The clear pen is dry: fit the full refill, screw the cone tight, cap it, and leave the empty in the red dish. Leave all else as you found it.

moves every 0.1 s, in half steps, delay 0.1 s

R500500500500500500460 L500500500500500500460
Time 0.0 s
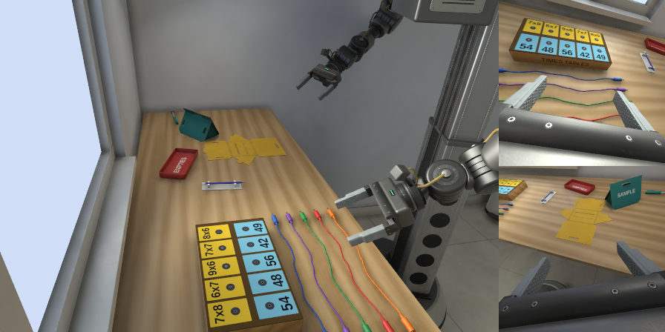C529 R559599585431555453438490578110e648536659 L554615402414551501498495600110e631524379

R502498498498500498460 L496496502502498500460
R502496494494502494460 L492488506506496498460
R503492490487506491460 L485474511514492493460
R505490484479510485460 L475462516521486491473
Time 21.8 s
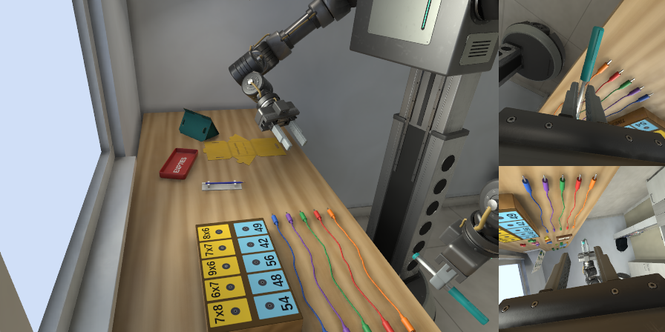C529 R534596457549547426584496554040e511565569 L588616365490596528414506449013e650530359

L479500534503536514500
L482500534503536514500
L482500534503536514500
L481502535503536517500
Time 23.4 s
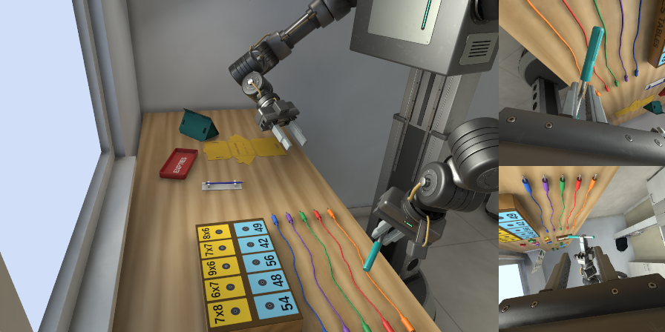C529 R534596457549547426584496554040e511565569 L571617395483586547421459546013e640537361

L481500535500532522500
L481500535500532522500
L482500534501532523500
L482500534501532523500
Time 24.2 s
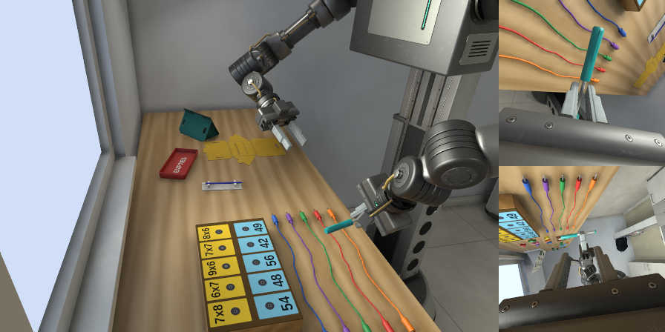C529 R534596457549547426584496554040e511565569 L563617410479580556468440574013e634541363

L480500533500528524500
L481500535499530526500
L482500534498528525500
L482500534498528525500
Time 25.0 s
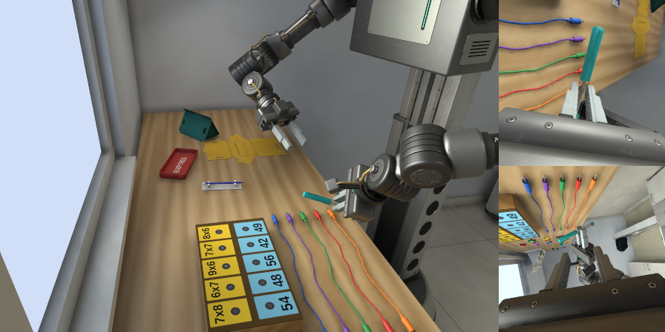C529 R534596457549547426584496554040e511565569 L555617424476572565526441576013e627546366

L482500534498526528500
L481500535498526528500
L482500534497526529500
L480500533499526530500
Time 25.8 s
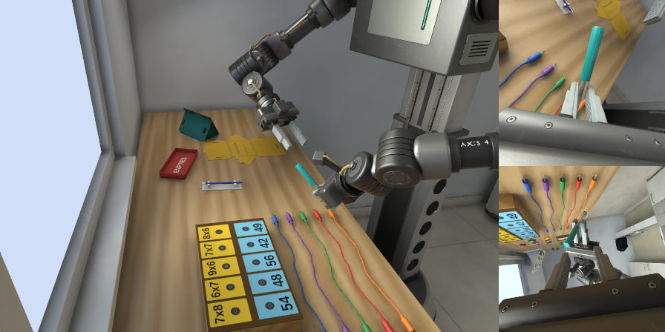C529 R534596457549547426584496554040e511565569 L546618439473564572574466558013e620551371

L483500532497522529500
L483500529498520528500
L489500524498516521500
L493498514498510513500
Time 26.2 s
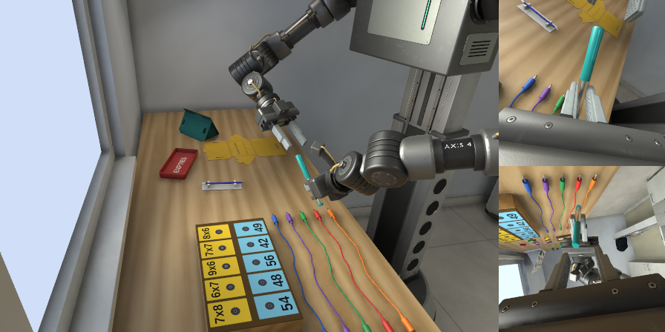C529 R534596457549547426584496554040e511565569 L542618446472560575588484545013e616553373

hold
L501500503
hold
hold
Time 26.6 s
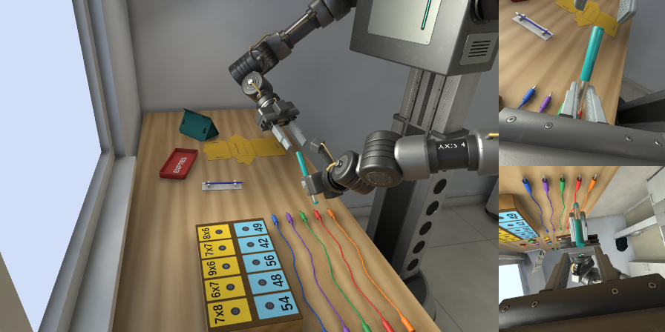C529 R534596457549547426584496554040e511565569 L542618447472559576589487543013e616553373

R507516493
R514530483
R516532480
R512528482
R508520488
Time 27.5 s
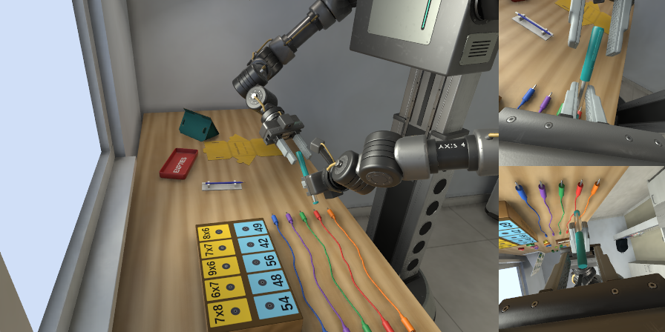C529 R538604452549546426584496554040e515569564 L542618447472559576589487543013e616553373

R500498500500500500460
hold
hold
R500500500
hold
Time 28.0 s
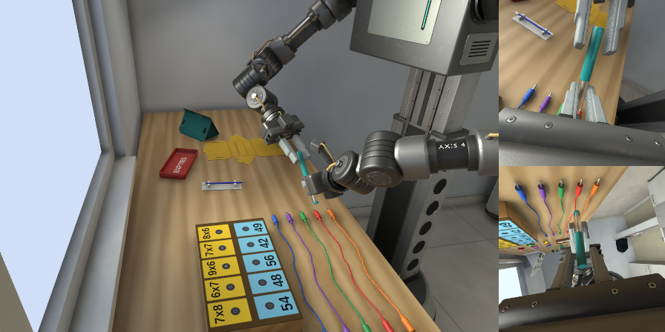C529 R538603452549547426584496554014e515569564 L542618447472559576589487543013e616553373

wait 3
R499498502
R498496503
R496490507
R493484510
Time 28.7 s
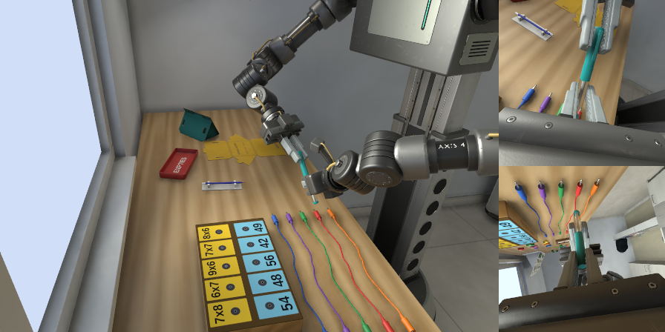C529 R538603452549547426584496554013e514568564 L542617447472559576590487543013e616553373

R489480512 L502504497500500500500
R487474515
R484466520
R484466523500500500500
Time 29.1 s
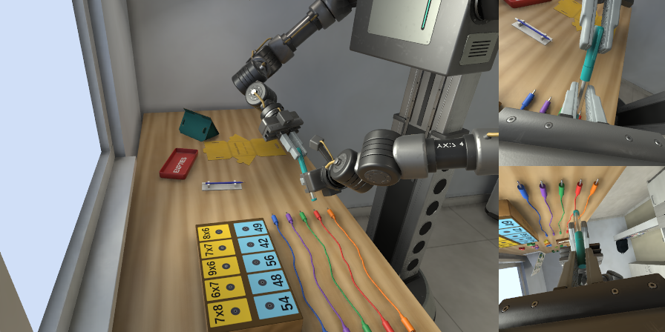C529 R536599454549547426584497553013e512566567 L542618447472559576590487543014e616553373

R488470521
R488470518
R492478512
R496486507
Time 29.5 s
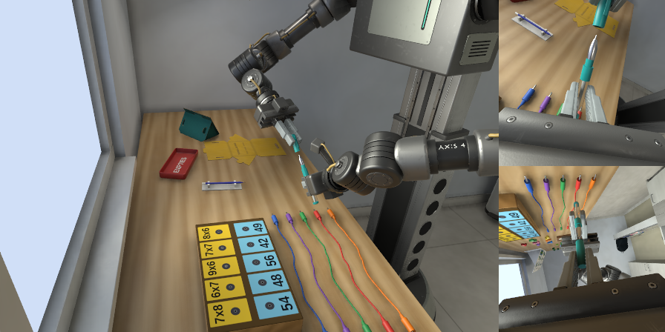C529 R533593459548547426585497553013e510563571 L542618447472559576590487543013e616553373

R498494503
hold
hold
R503504507503502502500
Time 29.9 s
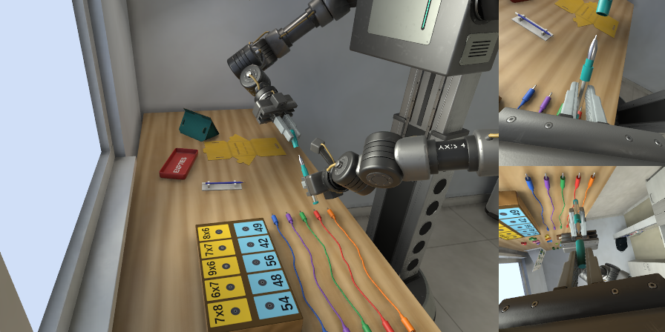C529 R533592459549547426584496554013e510563571 L542618447472559576590487543013e616553373

R507508514509504504500
R515518525517508504500
R521526533523514509500
R522536539527516511500
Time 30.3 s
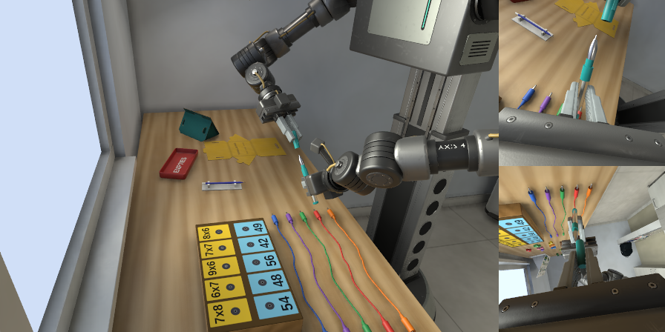C529 R535595464542557429588494547013e510563574 L542618447472559576590487543013e616553373

R522544542529518510500
R520550538529518510500
R521558536528520512500
R521564533527520514500
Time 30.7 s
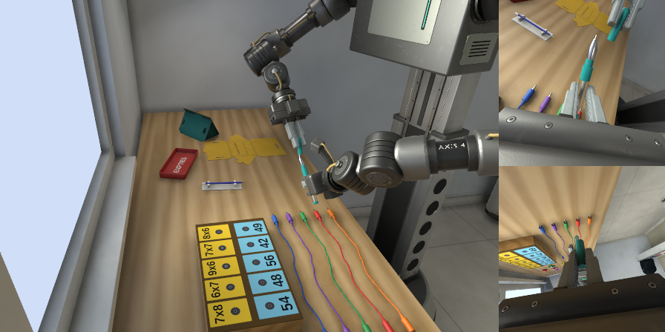C529 R540606473527574438594493533013e512565575 L542618447472559576590487543013e616553373

R519568532527520514500
R516574530527520514500
R515578527525520512500
R513578521521518512500
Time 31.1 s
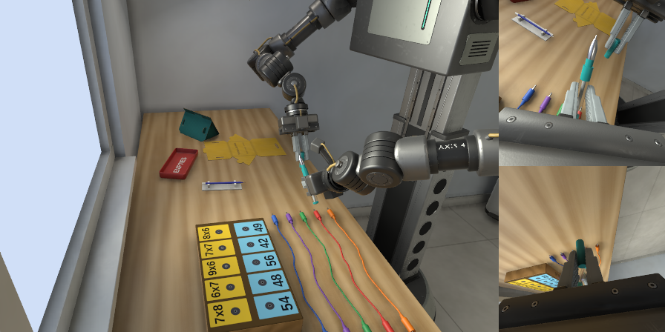C529 R543622479511587451598497518013e516570571 L542618447472559576590487543013e616553373

R508570513514512507500e524526492
R504558508507506504500e521520505
R501544503
R501528503500500500500
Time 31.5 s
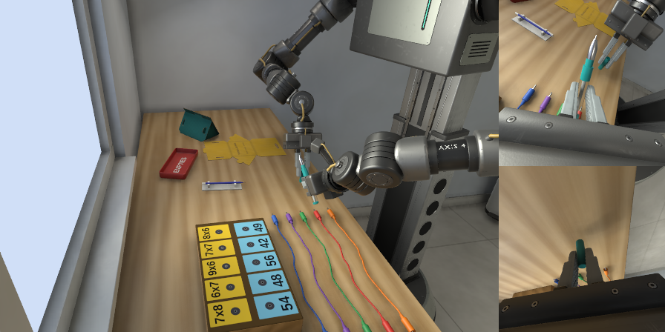C529 R545635481505590457599501512013e521575571 L542618447472559576590487543013e616553373

R500514500500500500527
hold
hold
hold
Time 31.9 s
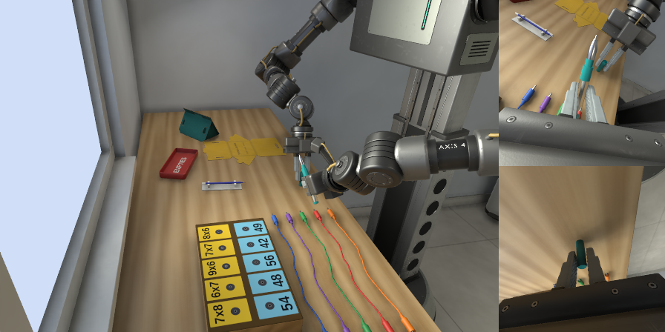C529 R545637481505590457599501512038e522575572 L542618447472559576590487543013e616553373

hold
hold
hold
hold
R500486500
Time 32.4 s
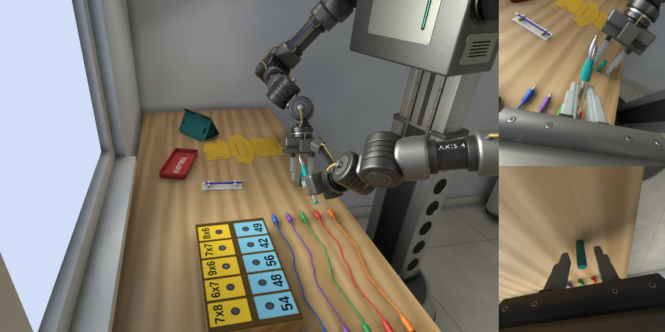C529 R545637481505590457599501512040e522575572 L542618447472559576590487543013e616553373

R500470500
R498446496499500497500
R495428489498498496486
R486420474497496491500e445446460
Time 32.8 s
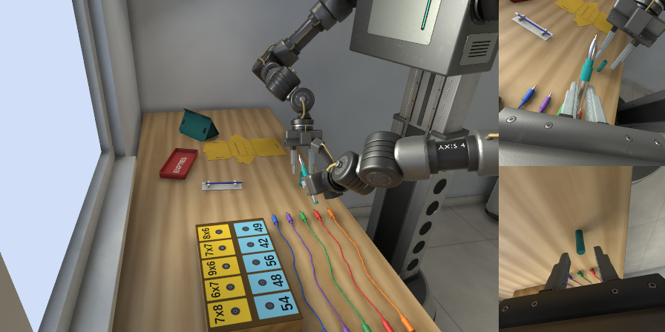C529 R544626480506590456599499512040e517571568 L542618447472559576590487543013e616553373

R477418460496492485500e437430457
R469418450494490481500e442428461
R468418444493490478500e449426465
R468418444493490478500e456430465
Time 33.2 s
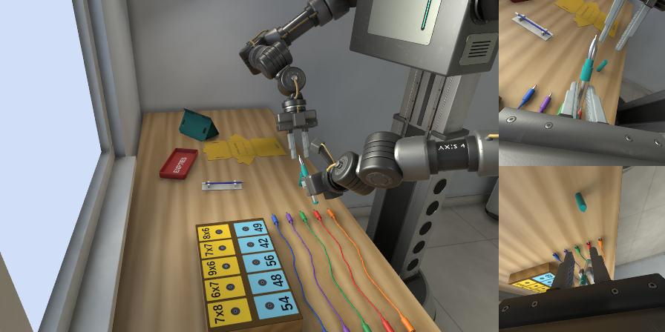C529 R538609470520586453597487519026e505556560 L542618447472559576590487543013e616553373

R469420445492488480500
R479444449492490483500 L500500500
R492474456495494487500
R503504468
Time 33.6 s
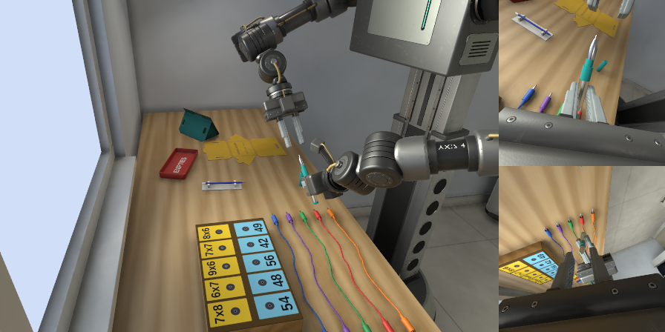C529 R534597458535580451593475526026e501548553 L542618447472559576590487543013e616553373

R506516480
R506514492
R504504498
hold
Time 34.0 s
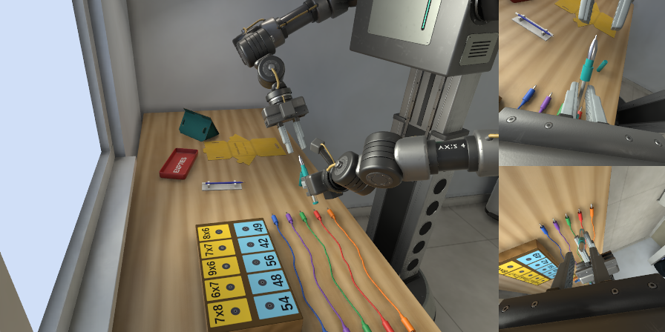C529 R535599456535580451593475526026e502550550 L542618447472559576590487543013e616553373

hold
R499500502513530480500
R500500500526562462500
R500500500531574454500
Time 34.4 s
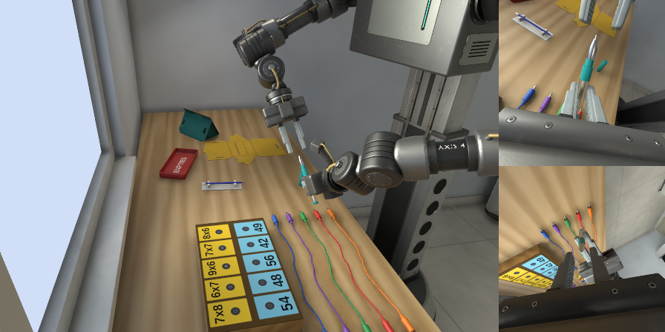C529 R535599456535579450592461502026e503552550 L542618447472559576590487543013e616553373

R500500500533574455500e498496499
R500500500533574455500
R500500500529570457500
R502500501519544472500
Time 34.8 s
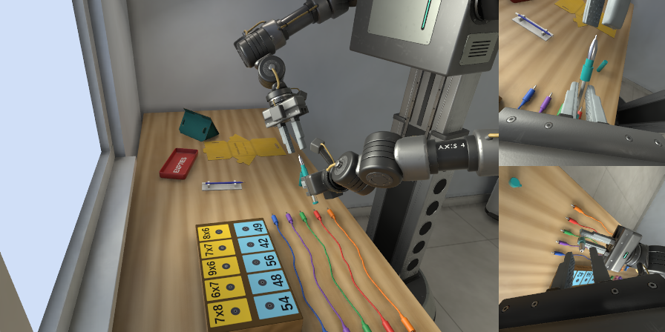C529 R535599456535580450561441447026e504553550 L542618447472559576590487543013e616553373

R500500500507516490500
hold
R500500500500500500500
R501502498
R507514493
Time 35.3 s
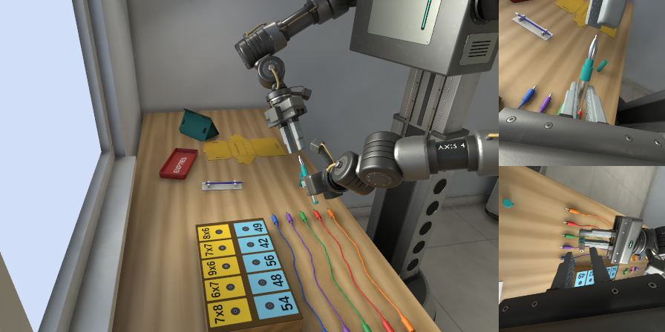C529 R535599456535580451554440441026e504553550 L542618447472559576590487543013e616553373

R513526485
R514528483e508508484
R510524485
R507516490
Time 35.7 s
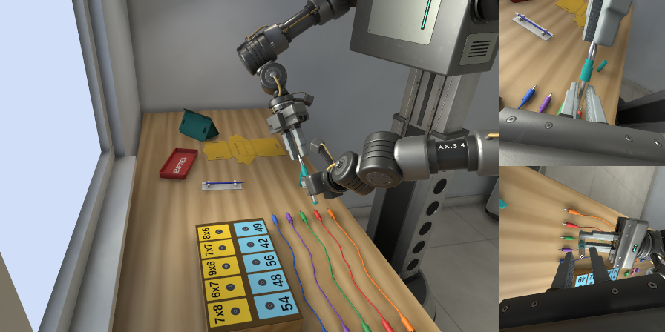C529 R537604453535580451554440441026e506555547 L542618447472559576590487543013e616553373

R505510496
R503504499
hold
hold
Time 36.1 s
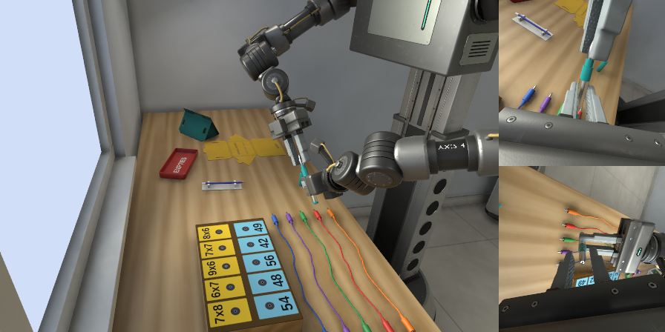C529 R538606452535580451554440441026e507556546 L542618447472559576590487543013e616553373

R500500500500500500474
hold
hold
hold
hold
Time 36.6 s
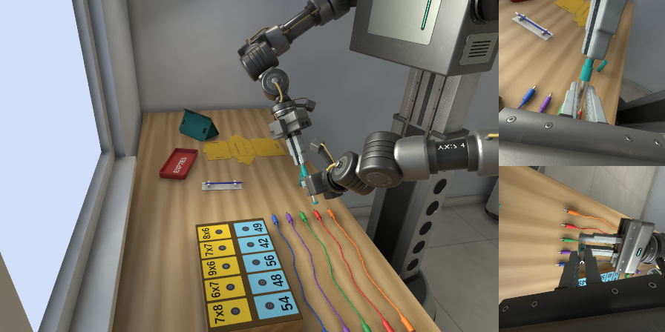C529 R538606452535580451554440441010e507556546 L542618447472559576590487543013e616553373

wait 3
R500500500485464521500
R500498500470428545500
R500498500463414555500
R500498500464414553500
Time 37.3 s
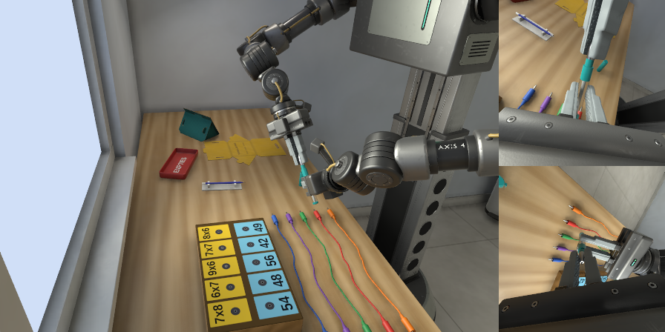C529 R538606452535580451581448473010e505553547 L542618447472559576590487543013e616553373

R500500500464414553500
R500500500461414553500
R500500500462414552500
R500498500464414553500e483468496
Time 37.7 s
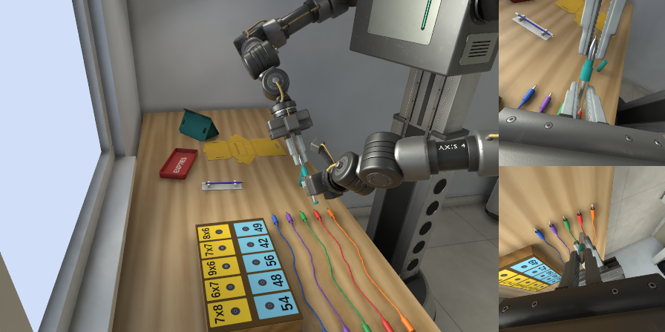C529 R538606452535580451590486541010e502549546 L542618447472559576590487542013e616553373

R500498500463414555500
R502500501463414555500
R502500501464414553500
R502498501462414552500
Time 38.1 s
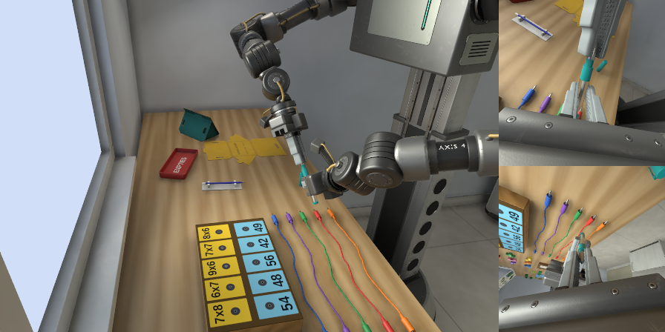C529 R538606452534580451544533584010e499542546 L542618447472559576590488542013e616553373

R500498500462414552500
R502500501463414555500
R502500501464414553500e490466490
R502500501464412553500
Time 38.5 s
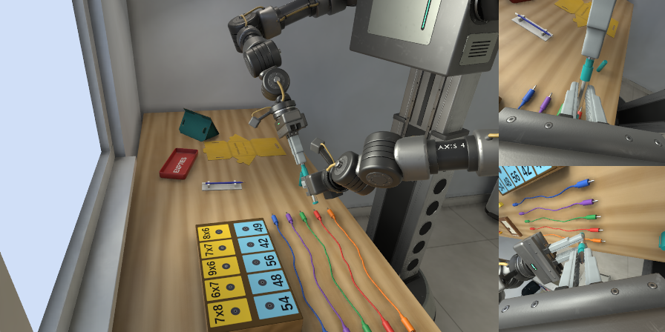C529 R538606452534580451471559575010e497537544 L542618447472559576590488542013e616553373

R500500500464414553500
R502500501461414553500
R501500503462414552500
R501500503464412553500
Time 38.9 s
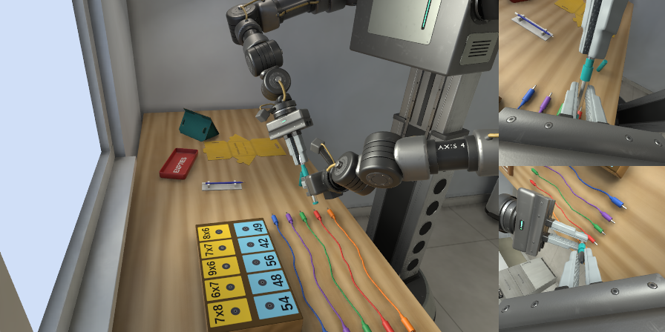C529 R538606452535580451416549521010e495531543 L542618447472559576590488542013e616553373

R500500500463414555500
R500500500461414553500e495468487
R502500501464412553500 L500498500500500500500
R501498503463412555500
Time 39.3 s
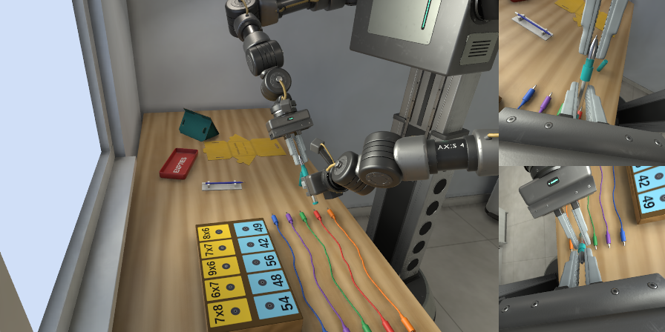C529 R538606452535580451412509453010e494524540 L542618447472559576590488543013e616553373

R500500500462414552500
R500500500466420550510
R500500500479450531508
hold
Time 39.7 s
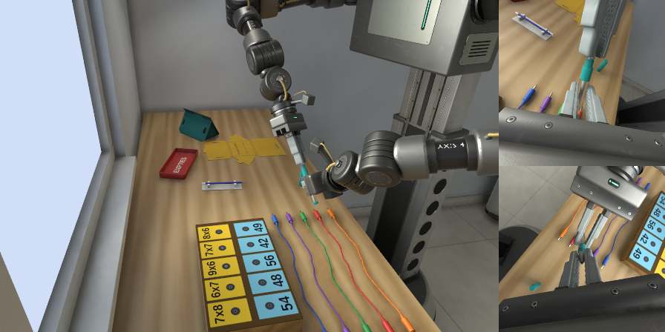C529 R538606452534580451457467416010e494519537 L542618447472559576590488543013e616553373

hold
R499500502502506497500
R499500502515536479500
R500498500531568458500
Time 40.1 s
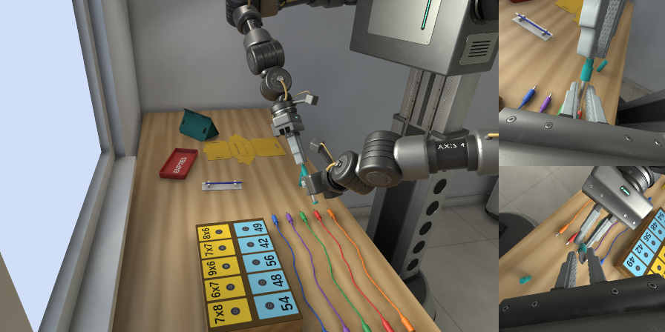C529 R538606452535580451456467416018e494520538 L542618447472559576590488542013e616553373

R500498500538582448500
R500500500536586447500
R500500500536586447500e503528514
R500500500539586447500
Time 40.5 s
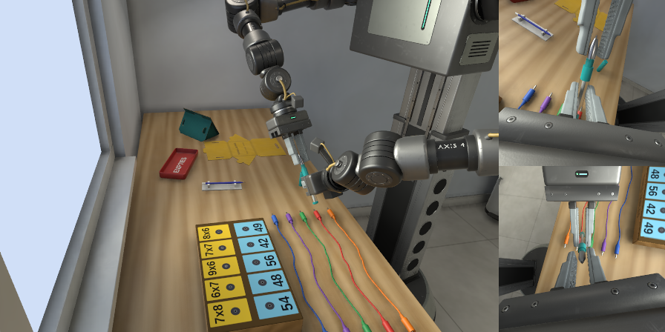C529 R538606452535580451411512456018e495526541 L542618447472559576590488542013e616553373

R500500500538586448500
R500500500538588448500
R502500501536586447500
R500500500536586447500
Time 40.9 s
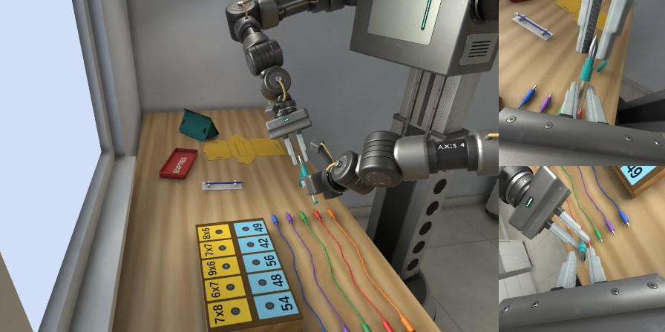C529 R538606452535580451417550524018e496533543 L542618447472559576590488542013e616553373

R499500502539586447500e507522504
R500500500539586447500
R501500498537586445500
R500500500536586447500
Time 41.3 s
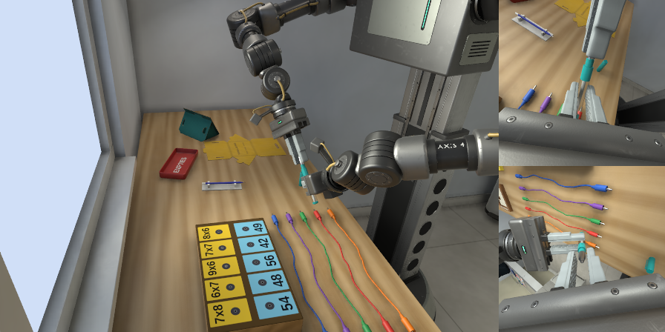C529 R538606452535580451474559577018e498538545 L542618447472559576590488542013e616553373

R500500500538586448500
R502500501539586447500
R500500500538586448500e509520501
R500500500538586448500
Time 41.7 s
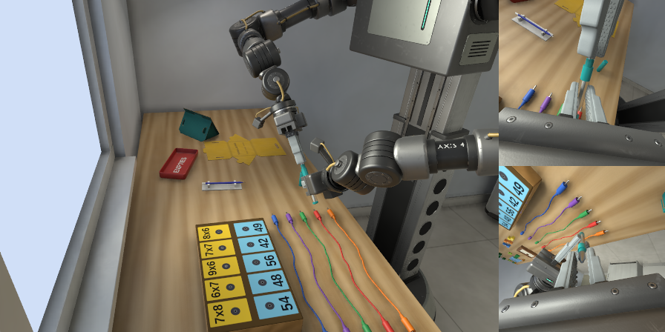C529 R538606453535580451547530583018e500544546 L542618447472559576590488542013e616553373

R503500499537586445500
R502500501537588445500
R500500500538586448500
R500500500539586447500
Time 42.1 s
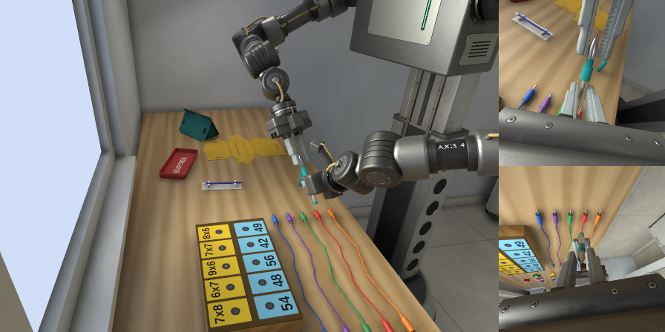C529 R538606453535580451591484538018e503550546 L542618447472559576590488542013e616553373

R500500500539586447500
R500500500535580452500e509516501
R500500500521552469500
hold
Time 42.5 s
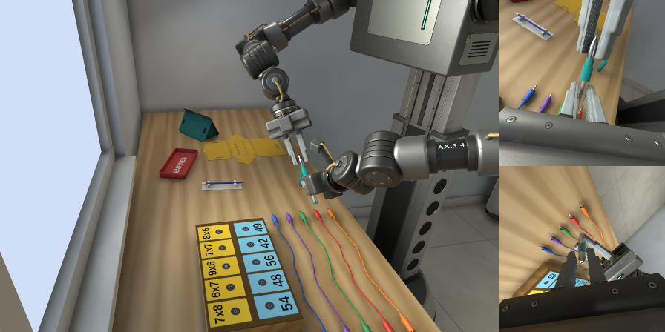C529 R538606452535580451582449475018e505553546 L542618447472559576590488542013e616553373

hold
R502500501500500500482
hold
R500500500
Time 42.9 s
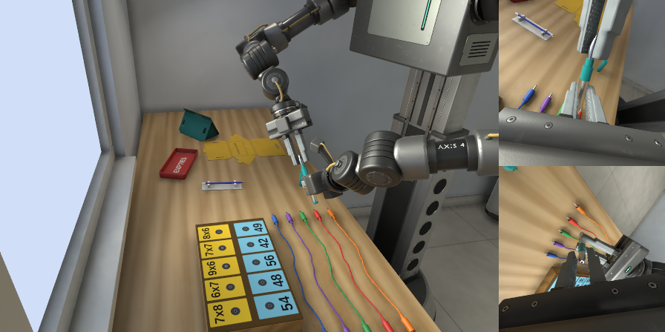C529 R538606452535580451580447471011e505554547 L542618447472559576590488542013e616553373

hold
R500500500497494505500
R500500500484464523500
R500498500471432543500
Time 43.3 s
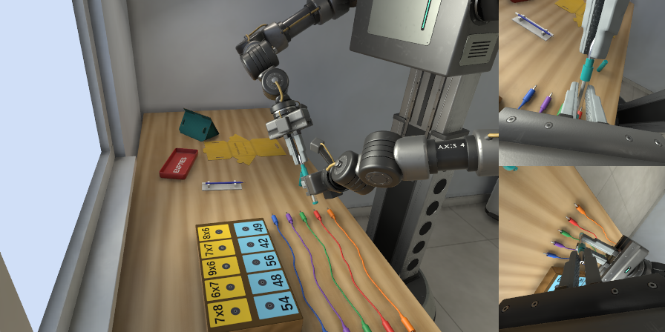C529 R538606452535580451583450477010e504553547 L542618447472559576590488542013e616553373

R500498500465418551500
R500500500464414553500
R500500500462414552500
R500498500461412553500 L500500500
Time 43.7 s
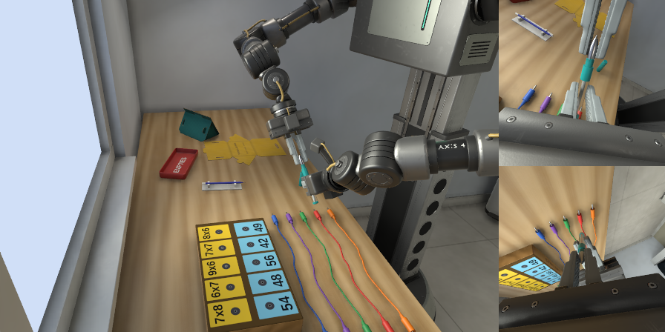C529 R538606452535580451590486541010e502548546 L542618447472559576590488542013e616553373

R500498500463414555500e485468497
R500498500463414555500
R502500501462414552500
R502500501462414552500
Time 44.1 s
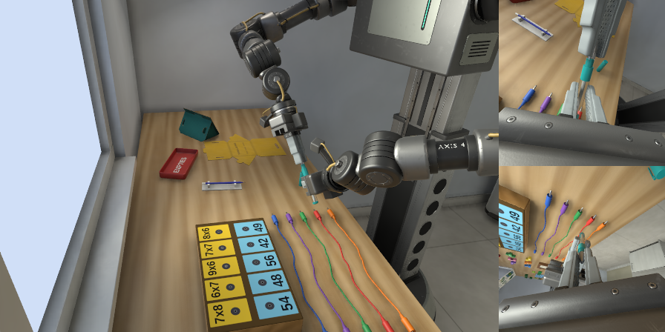C529 R538606452534580451544533584010e499542546 L542618447472559576590488542013e616553373

R502498501464414553500
R500498500464414553500
R500498500462412552500
R502500501462414552500e490468493
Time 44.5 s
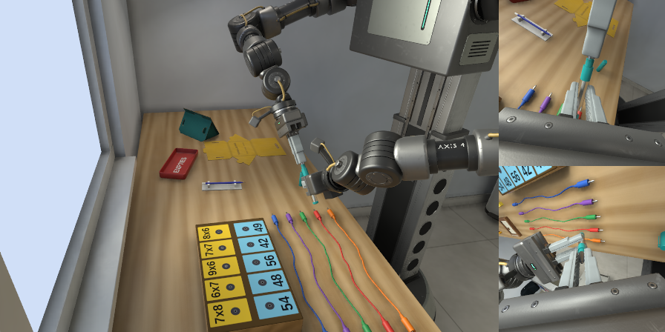C529 R538606452535580451471559575010e497537545 L542618447472559576590488542013e616553373

R501500503463414555500
R501498503464414553500
R501500503464412553500
R500500500462412552500
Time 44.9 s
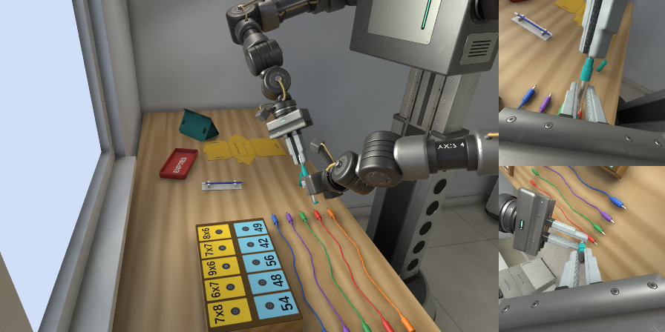C529 R538606452535580451416549521010e495530543 L542618447472559576590488542013e616553373

R500500500462412552500
R501498503464414553500
R501498503464416553500
R501500503464414553500e496466485
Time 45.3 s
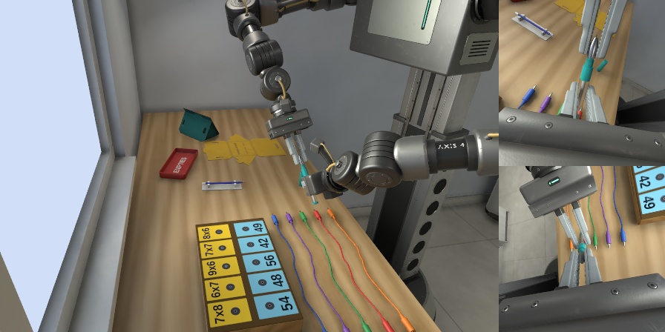C529 R538606452535580451412510453010e494525540 L542618447472559576590488542013e616553373

R500500500463412555500
R500500500466420550510
R500500500479448531508
R499500502
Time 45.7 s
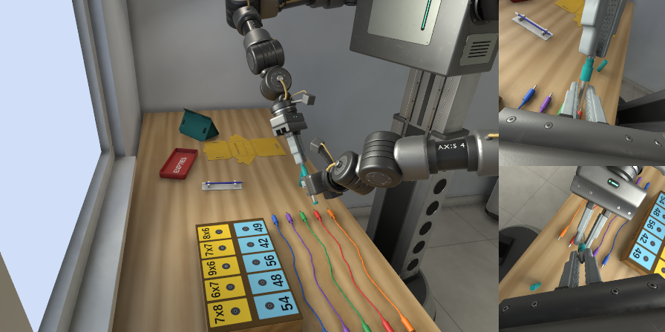C529 R538606452535580451458466416010e494519538 L542618447472559576590488542013e616553373

R499500502499498502500
hold
hold
R500498500516536477500
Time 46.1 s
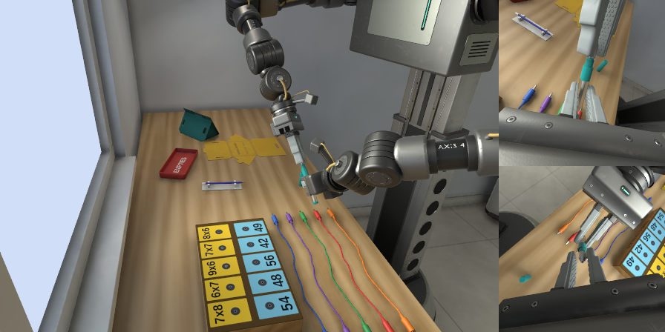C529 R538606453535580451461464415018e494519538 L542618447472559576590488542013e616553373

R500498500530572455500
R500500500538586448500
R502502501538584448500e503524509
R500500500538586448500
